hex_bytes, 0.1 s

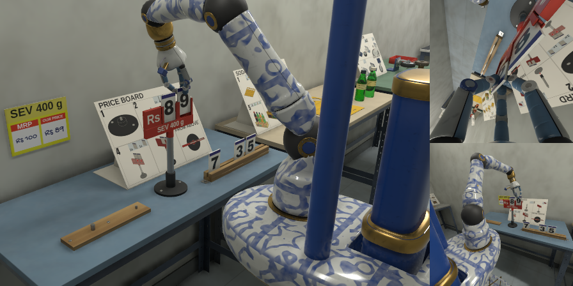R -94 342 1298, 28 93 26, -74 4 67, 0, tips 0 -11 146, 6 4 146, -5 4 146. Base. Camera 664, 1 37 93, 100 -2 0

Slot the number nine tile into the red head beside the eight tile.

80D80281E800800800FFF800800800800800800800800800800800800
